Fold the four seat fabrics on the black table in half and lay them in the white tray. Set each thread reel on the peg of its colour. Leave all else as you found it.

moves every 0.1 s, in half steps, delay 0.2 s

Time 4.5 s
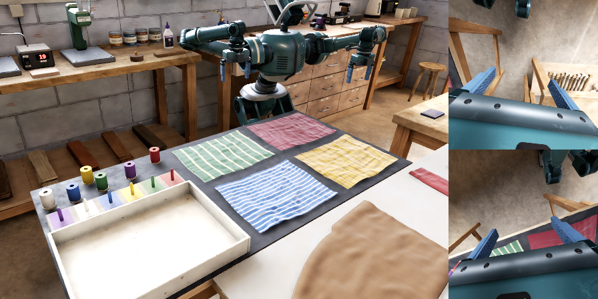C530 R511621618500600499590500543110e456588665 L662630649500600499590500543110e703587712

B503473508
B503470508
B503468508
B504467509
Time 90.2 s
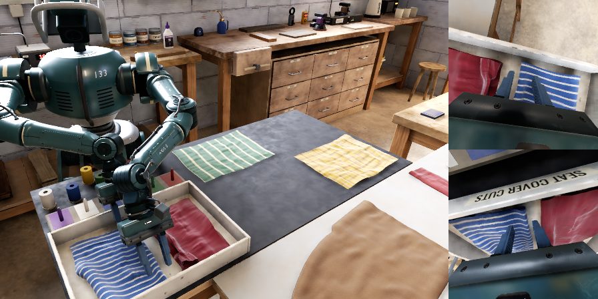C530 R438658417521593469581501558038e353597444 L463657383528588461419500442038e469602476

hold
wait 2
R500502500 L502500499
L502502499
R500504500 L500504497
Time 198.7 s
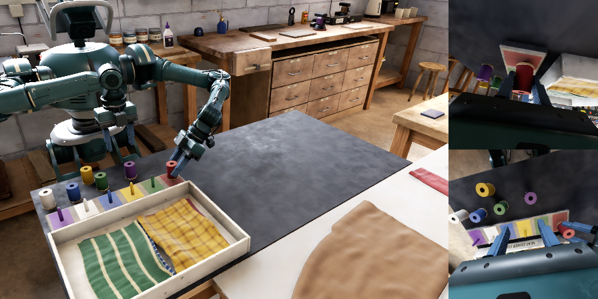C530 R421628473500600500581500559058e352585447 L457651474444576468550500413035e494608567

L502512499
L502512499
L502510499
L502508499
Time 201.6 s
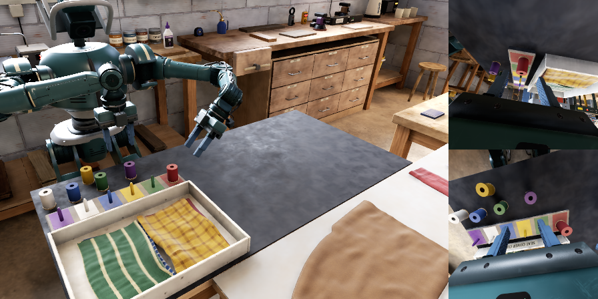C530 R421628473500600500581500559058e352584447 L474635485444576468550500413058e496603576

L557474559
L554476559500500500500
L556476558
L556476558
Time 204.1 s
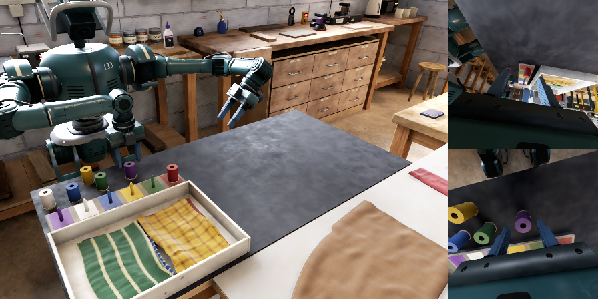C530 R421652485500600500581500559055e357596448 L499624511444576468550500413058e496599594

R500526500
R500518500
R500508500
R500502500
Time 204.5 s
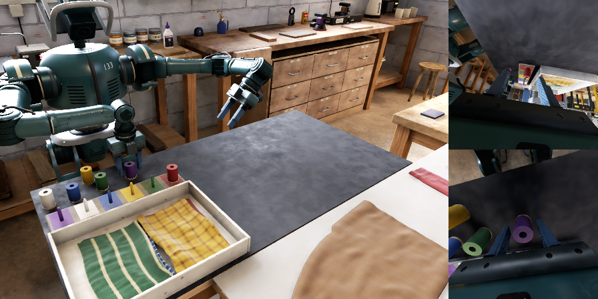C530 R421660485499600500581500559055e357600448 L499624511444576468550500413058e496599594

hold
hold
R500500500499500498493
hold
R500500500500500500493
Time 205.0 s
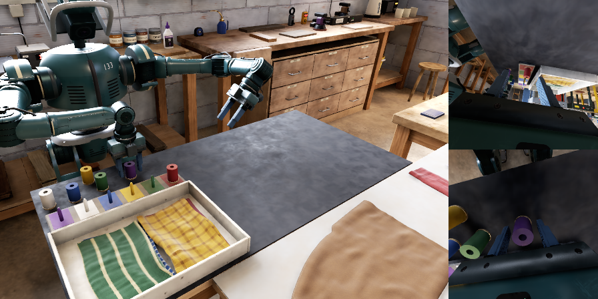C530 R421661485500600500581500559055e357601448 L499624511444576468550500413058e496599594

R500500500500500500493
R500500500500500500493
R500500500500500500493
R500500500500500500493
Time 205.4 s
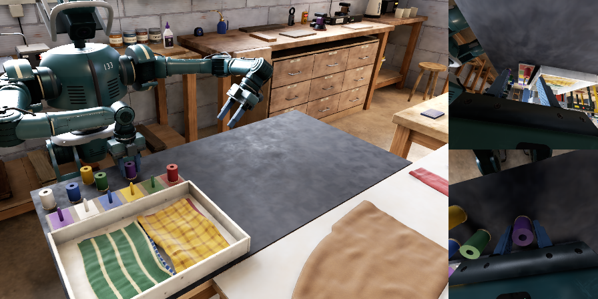C530 R421661485500600500581500559038e357601448 L499624511444576468550500413058e496599594

hold
hold
R500500500500500500493
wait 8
R500494500
R500488500501500502500
R500484500
R500486500
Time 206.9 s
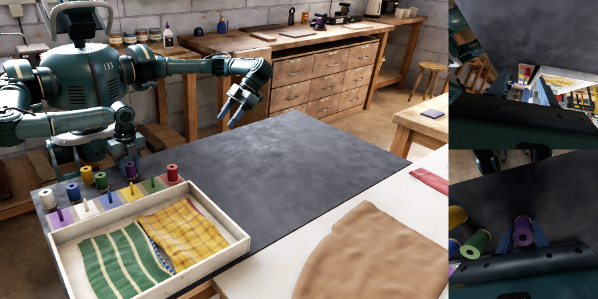C530 R421660485500600500581500559035e357601448 L499624511444576468550500413058e496599594

R500492500
hold
hold
R500484500500502500500
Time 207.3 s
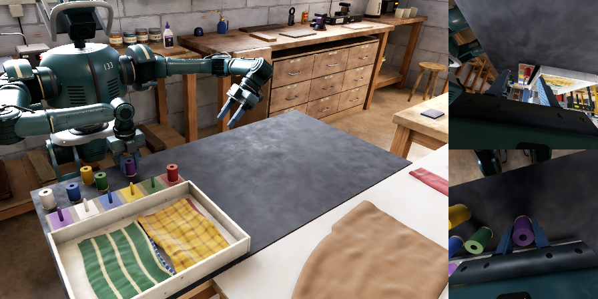C530 R421658485500600500581500559035e357599448 L499624511444576468550500413058e496599594

R500466500
R500452500e497466500
R499444498e498462501
R496440493
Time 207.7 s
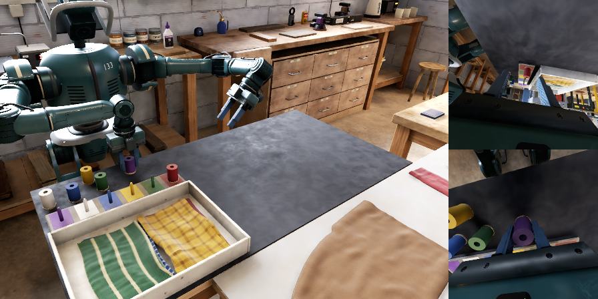C530 R421654485500600500581500558035e357598447 L499624511444576468550500413058e496599594

R493446485
R485464473
R478482461
R475490451 L500500500
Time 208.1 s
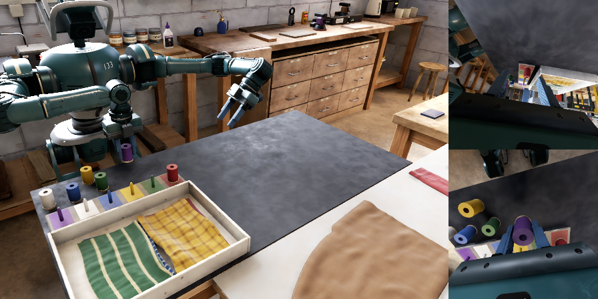C530 R421642484500600500581500558035e355590447 L499624511444576468550500413058e496598594

R470494442
R465496433
R461498428
R459498422
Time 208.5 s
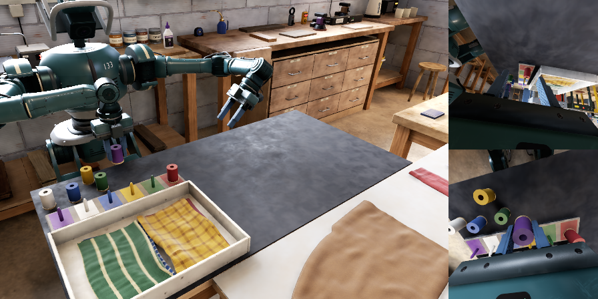C530 R415639473500600501581500558035e346590444 L499624511444576468550500413058e496598594

R458500421
R456500419
R456502419
R459502422
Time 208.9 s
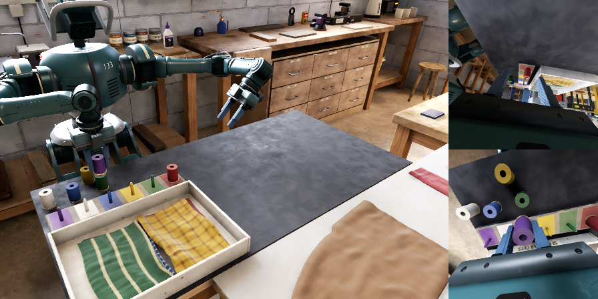C530 R406638457500600501581500558035e333591442 L499624511444576468550500413058e496598594

R461502425
R464504431
R467506439e469496503
R472506448e476500502
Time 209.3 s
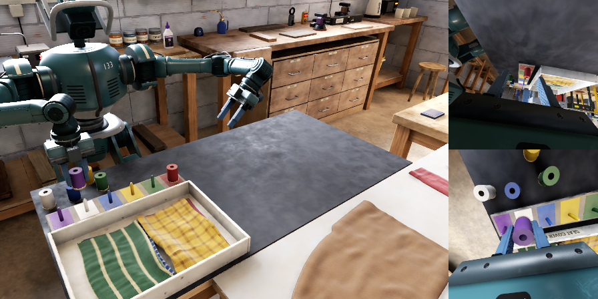C530 R397639439500600501581500558035e323593441 L499624511444576468550500413058e496598594

R477506457e483504501
R484510469
R492510481
R496510493
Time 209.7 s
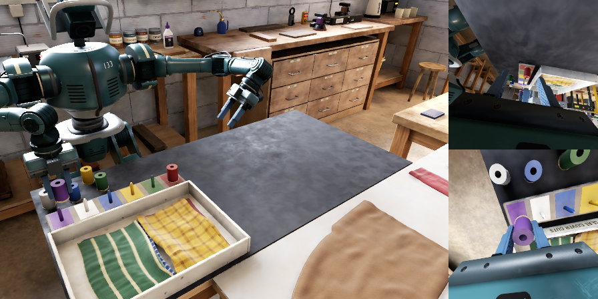C530 R390640428500600501581500558035e318593442 L499624511444576468550500413058e496598594

R499512498
R500510500
hold
hold
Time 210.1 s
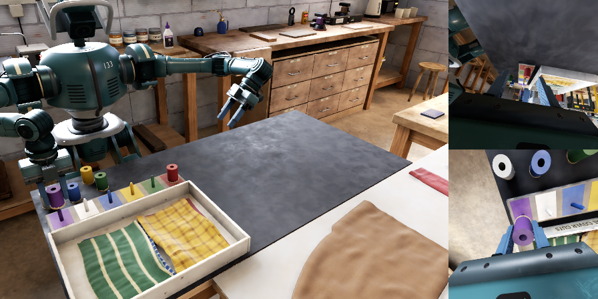C530 R389643425500600500581500558035e317594442 L499624511444576468550500413058e496598594

hold
R500502500
R499506498
R497510497
R499510498
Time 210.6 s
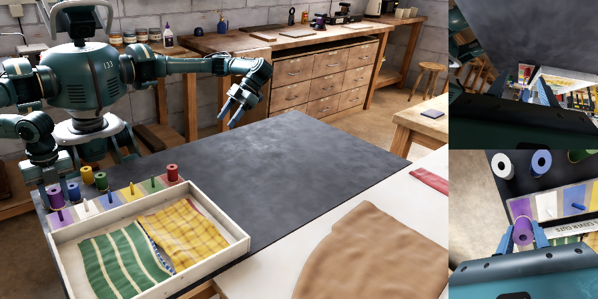C530 R389644425500600500581500558035e317595442 L499624511444576468550500413058e496598594

R500510500
R500510500
R500512500
R500512500
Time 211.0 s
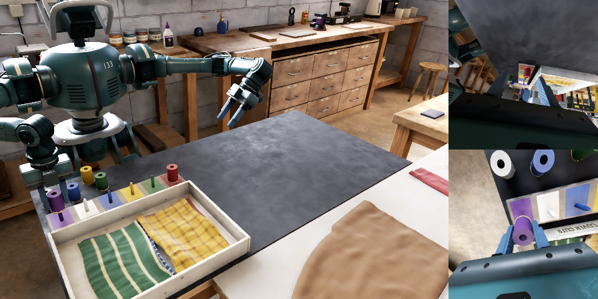C530 R389646424500600500581500558035e317595442 L499624511444576468550500413058e496598594

R501512502
R501510502
R500510500
R500512500
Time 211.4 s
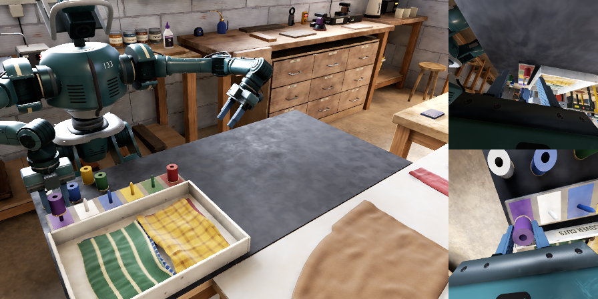C530 R389648425500600500581500558035e317597442 L499624511444576468550500413058e496598594

R500512500
R500510500
R500510500
R500512500
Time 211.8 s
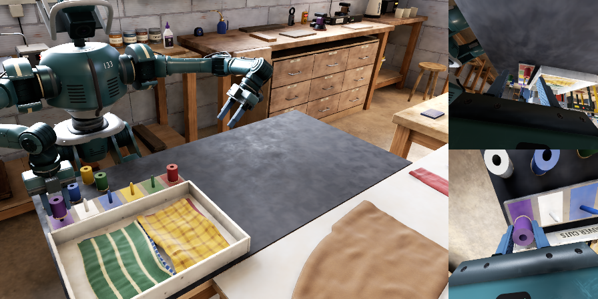C530 R389651425500600500581500558035e316598442 L499624511444576468550500413058e496598594

R500512500
R500510500
R500510500
R500510500
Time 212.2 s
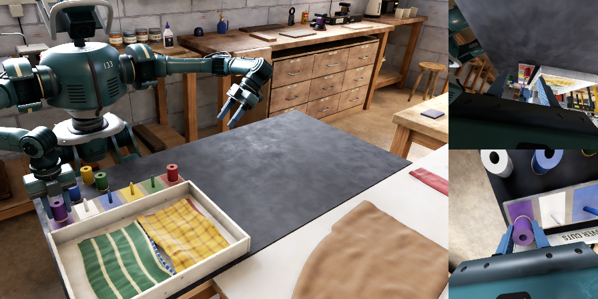C530 R389654425500600500581500558035e316599442 L499624511444576468550500413058e496598594

R500512500
R500512500
R500508500
R500500500
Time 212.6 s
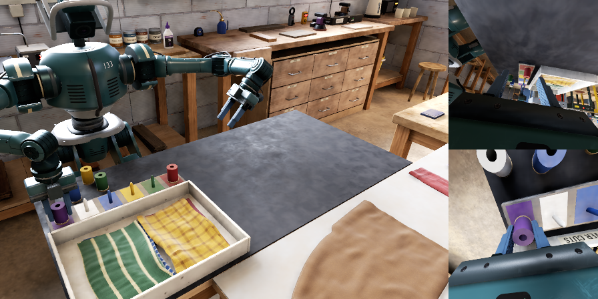C530 R389656425500600500581500558035e316600442 L499624511444576468550500413058e496598594

hold
hold
hold
hold
hold
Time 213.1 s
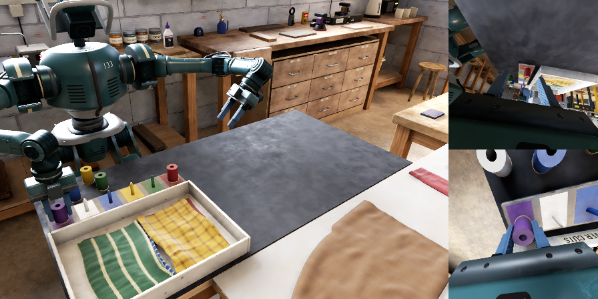C530 R389656425500600500581500558035e316600442 L499624511444576468550500413058e496598594

hold
hold
R500500500502500499513
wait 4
R500492500
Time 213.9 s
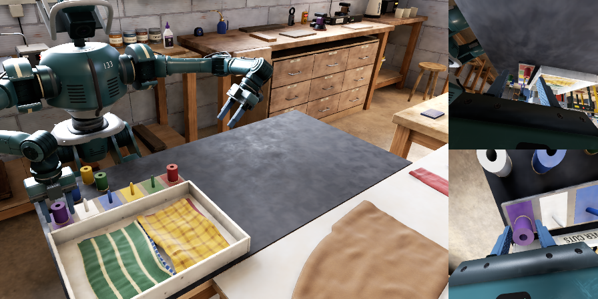C530 R389656425500600501581499558048e316600442 L499624511444576468550500413058e496598594

R500480500
R500464500
R500452500500500500508
R500444500
R500444500
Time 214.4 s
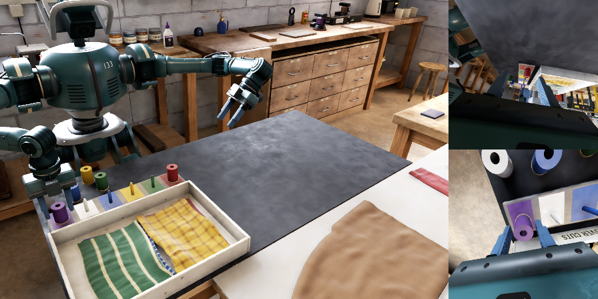C530 R389651425500600501581499558048e316598442 L499624511444576468550500413058e496598594

R500458500
R500482500
hold
hold
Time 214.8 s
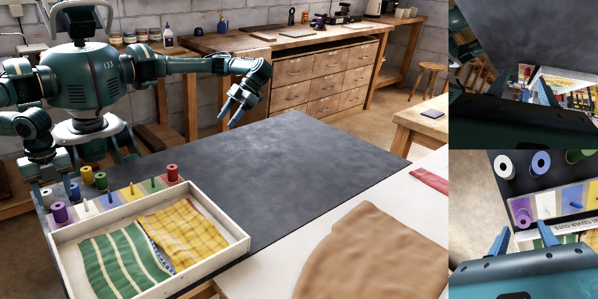C530 R389640425500600501581499558056e317594442 L499624511444576468550500413058e496598594

R491504508498500501500
R483508517
R472508531
R462506542
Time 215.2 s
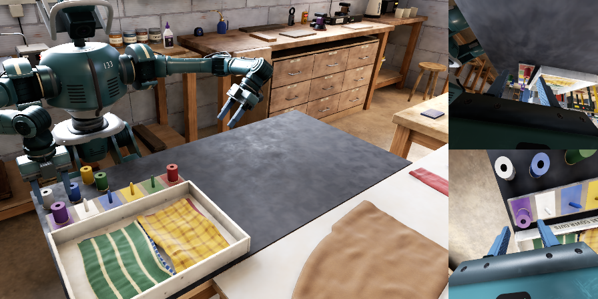C530 R388640425500600500581500558056e316594442 L499624511444576468550500413058e496598594

R454504551500498500500
R451502554
R453504552500500500500
R459508547
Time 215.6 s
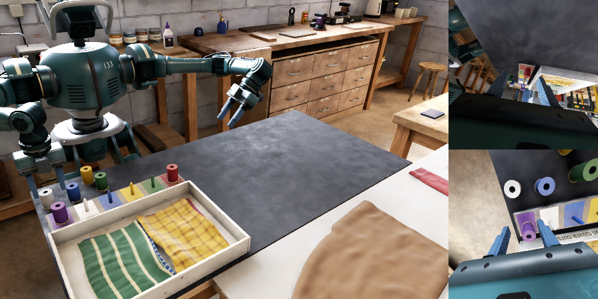C530 R380642434500600500581500559056e307595444 L499624511444576468550500413058e496598594

R470514536
R480520522
R489532512e491504505
R495544504e494506502
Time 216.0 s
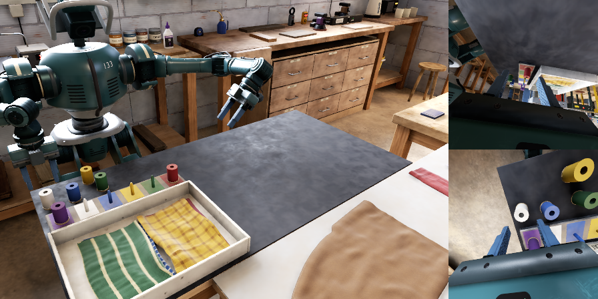C530 R372643444500600499581500559056e297596447 L499624511444576468550500413058e496598594

R500548500
R502546499
R502540499
R500534500
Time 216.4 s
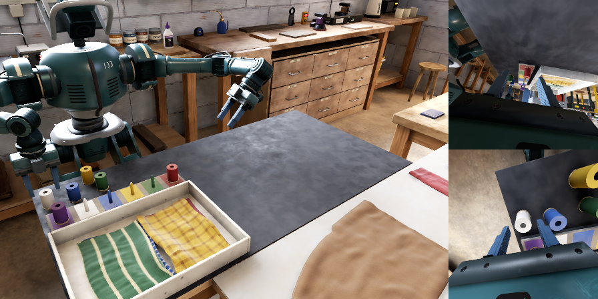C530 R370652445500600500581500559056e296598447 L499624511444576468550500413058e496598594

R498526501
R500518500
hold
hold
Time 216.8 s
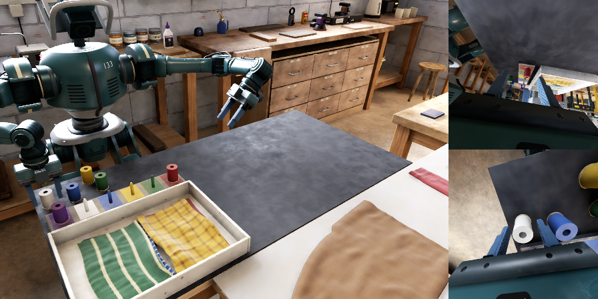C530 R370660445500600500581500559056e296601447 L499624511444576468550500413058e496598594

hold
R500500500
R500500500500500500493
hold
R500500500500500500493
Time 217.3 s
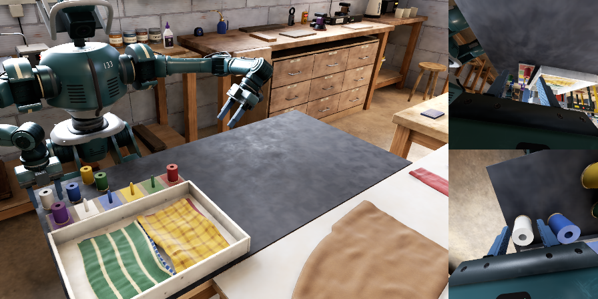C530 R370661445500600500581500559056e296601447 L499624511444576468550500413058e496598594

R500500500500500500493
hold
R500500500500500500493
hold
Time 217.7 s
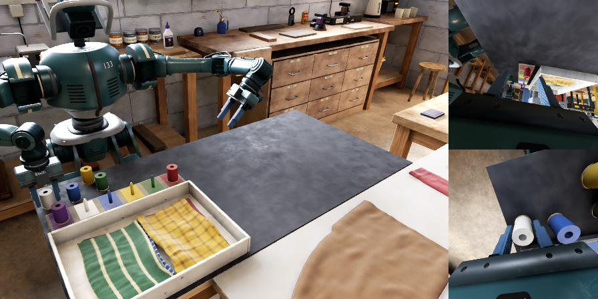C530 R370661445500600500581500559042e296601447 L499624511444576468550500413058e496598594

R500500500500500500493
hold
R500500500500500500493
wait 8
R500492500
R500482500
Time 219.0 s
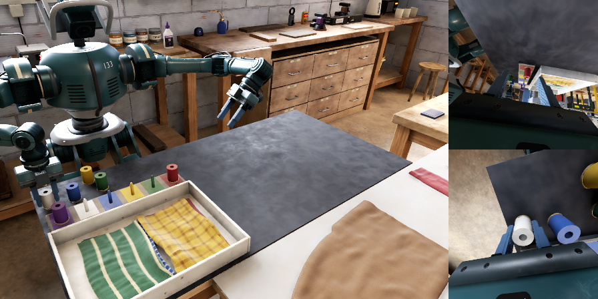C530 R370661445500600500581500559036e296601447 L499624511444576468550500413058e496598594

R500468500502500499500
R500456500
R499446498
R502440499
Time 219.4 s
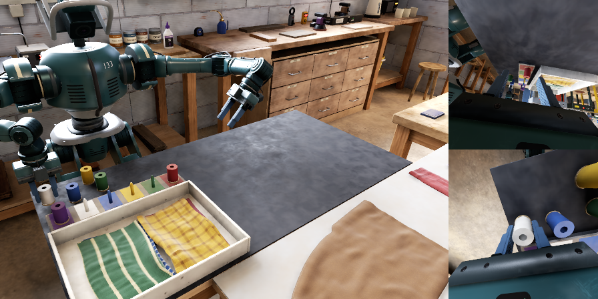C530 R370656445500600500581500559036e295600447 L499624511444576468550500413058e496598594

R510438497
R520440493
R537458488
R551482483e551482483
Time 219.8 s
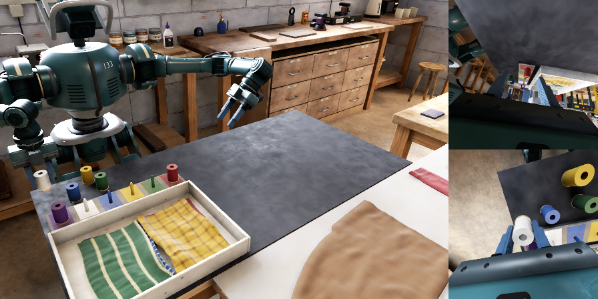C530 R372642445501600500581499559036e296596447 L499624511444576468550500413058e496598594

R563494479e558488483
R569496476
R570500475
R570502475
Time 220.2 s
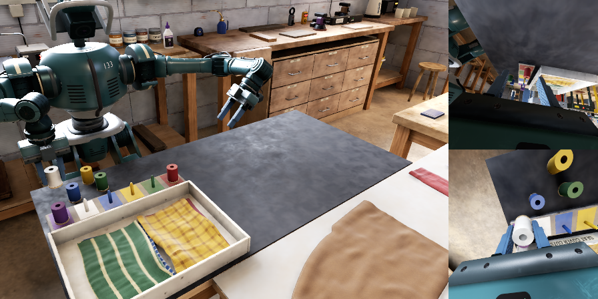C530 R383638441500600501581499559036e307593444 L499624511444576468550500413058e496598594

R565506478
R556508482
R541512487
R526514491
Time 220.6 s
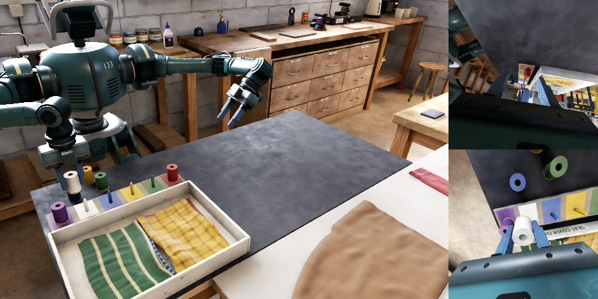C530 R398639436500600501581500559036e323593441 L499624511444576468550500413058e496598594

R512516495
R504514499
R500508500
hold
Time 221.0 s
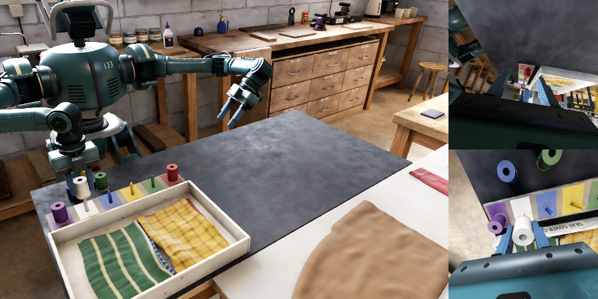C530 R403642434500600500581500559036e329594441 L499624511444576468550500413058e496598594

hold
R500500500
R498504501
R498510501
R499512498
R500510500
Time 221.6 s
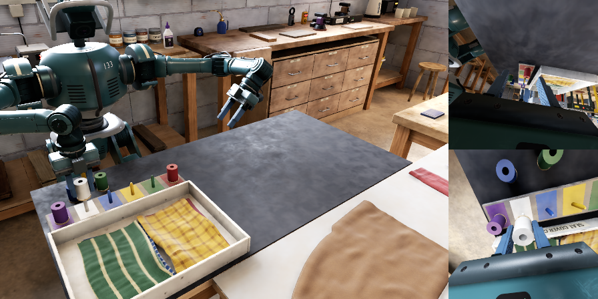C530 R403643434500600500581499559036e329595441 L499624511444576468550500413058e496598594

R500510500
R500512500
R500512500
R500510500
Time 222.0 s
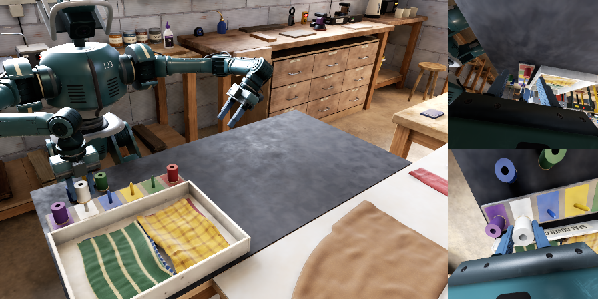C530 R403645434500600500581500559036e328596441 L499624511444576468550500413058e496598594

R500510500
R500512500
R500512500
R500510500
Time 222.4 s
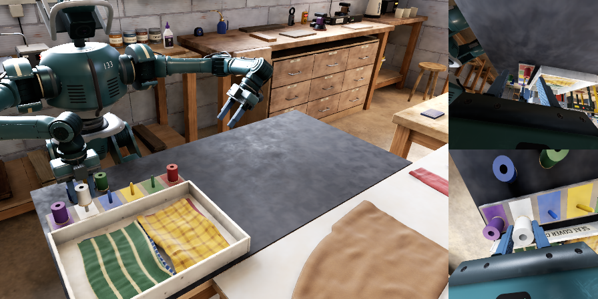C530 R403648434500600500581500559036e328597441 L499624511444576468550500413058e496598594

R500510500
R500512500
R500512500
R500512500
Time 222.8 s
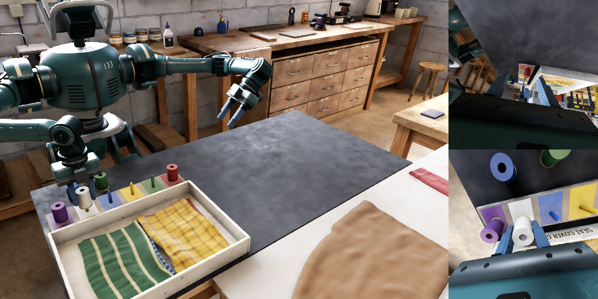C530 R403650434500600500581500559036e328598441 L499624511444576468550500413058e496598594

R500510500
R500510500
R500510500
R500512500
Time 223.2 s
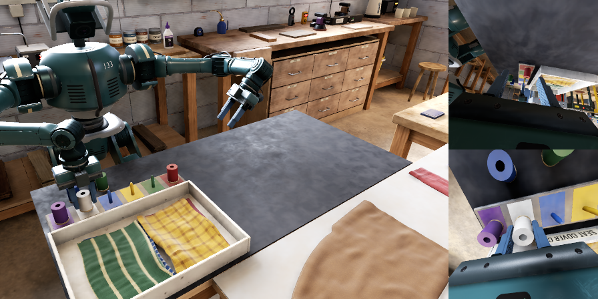C530 R403653434500600500581500559036e328599441 L499624511444576468550500413058e496598594

R500512500
R500512500
R500508500
hold
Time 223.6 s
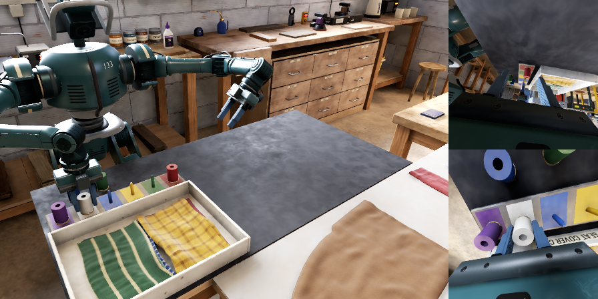C530 R403656434500600500581500559036e328600441 L499624511444576468550500413058e496598594

R500500500
hold
hold
hold
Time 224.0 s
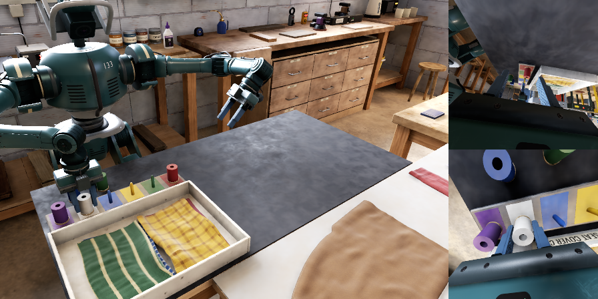C530 R403656434500600500581500559036e328600441 L499624511444576468550500413058e496598594

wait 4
R500500500500500500512
hold
hold
hold
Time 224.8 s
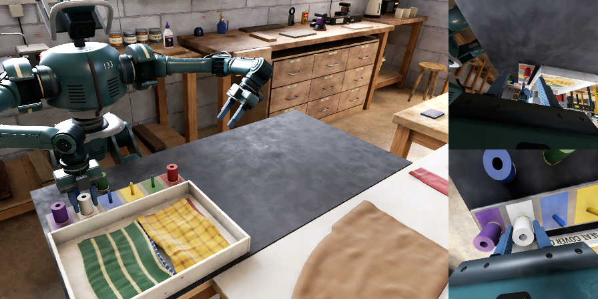C530 R403656434500600500581500559044e328600441 L499624511444576468550500413058e496598594

R500494500
R500480500
R500464500
R500454500
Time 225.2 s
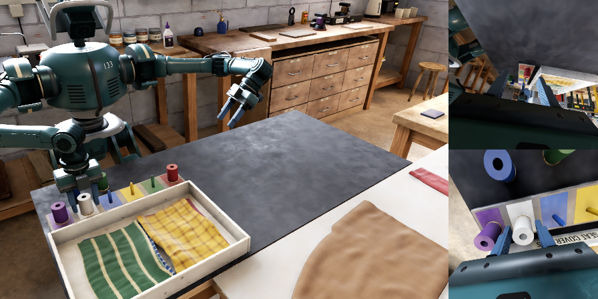C530 R403655434500600500581500559048e328600441 L499624511444576468550500413058e496598594

R500446500500500500508
R500442500
R500454500
R500480500
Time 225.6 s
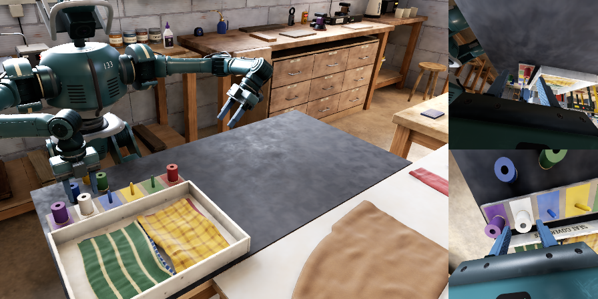C530 R403644434501600500581499559056e328596441 L499624511444576468550500413058e496598594

hold
hold
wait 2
R494504508
R486508517498500501500
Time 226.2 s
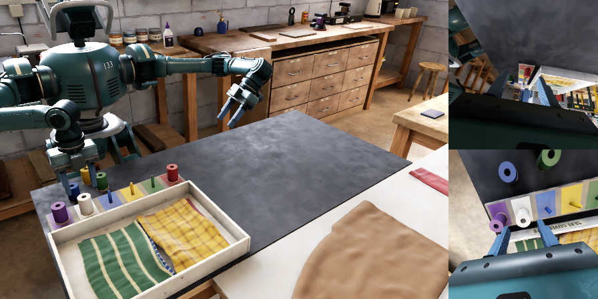C530 R403640434500600500581499559056e329594441 L499624511444576468550500413058e496598594

R475508529
R465506539
R459504547
R456502550
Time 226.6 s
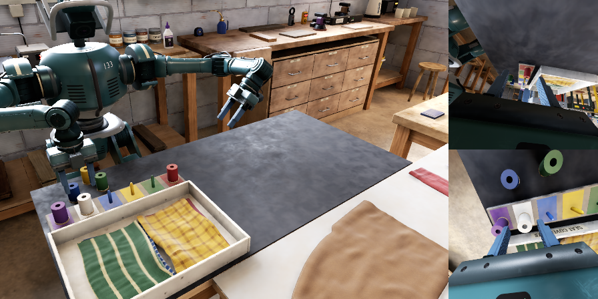C530 R400641438500600500581500559056e326594441 L499624511444576468550500413058e496598594

R459504547
R463508544
R473514533
R481520521
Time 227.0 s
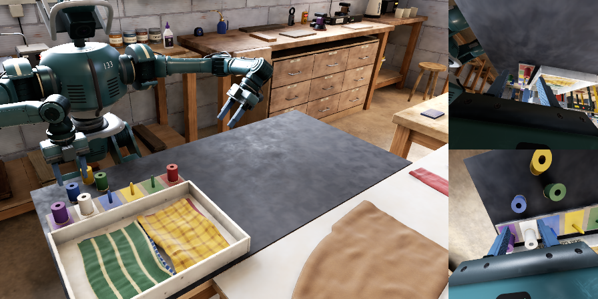C530 R391642448500600499581500559056e317595442 L499624511444576468550500413058e496598594

R491532510
R497544503e497512500
R500548500
R500546500
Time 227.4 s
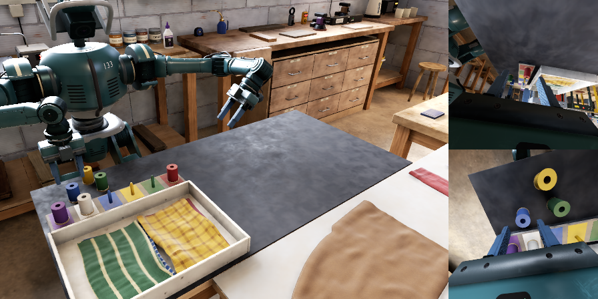C530 R386647454500600500581500559056e313598442 L499624511444576468550500413058e496598594

R500540500
R500534500
R500526500
R500518500
